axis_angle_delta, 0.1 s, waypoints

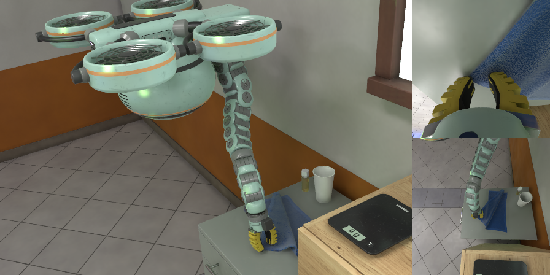R 119 -380 18, 2 -27 -96, 100 6 1, 27. Camera -523 -1399 1067, 37 81 -46, 88 -47 -11

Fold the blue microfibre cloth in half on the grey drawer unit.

position: 0.0 0.1 -0.1; rotation: 0.98 0.14 -0.13 0.8; gripper: 2.6
